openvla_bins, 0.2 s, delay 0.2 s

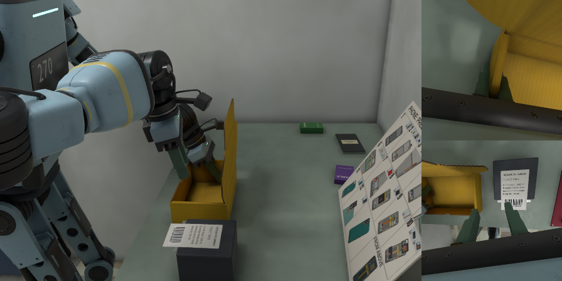R -57 51 786, 27 84 48, 5 48 -87, 44. L 27 104 1122, 54 79 27, -15 41 -90, 9. Base. Camera 577, -6 -91 -41

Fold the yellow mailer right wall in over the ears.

128 128 128 128 128 128 103 125 117 124 126 126 131 103 128 128 128
